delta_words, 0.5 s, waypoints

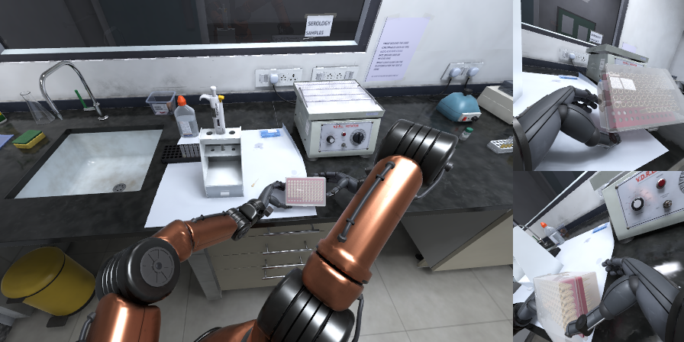R 212 554 492, -95 27 -14, -6 27 96, 81, tips 15 -21 97, 18 99 98, 4 100 100, -10 100 97. L 105 590 475, 90 40 17, 8 23 -97, 60, tips 13 -3 104, 18 -75 105, 4 -75 105, -11 -76 102. Camera 613, 0 70 71, 100 0 0

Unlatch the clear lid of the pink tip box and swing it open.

R right 10 away 17 tipaway 0t501505502i500500500m500500500r500500500 L right 1 up 1 near 1 tipaway 0 close 1t500501500i501502500m500500500r500500500
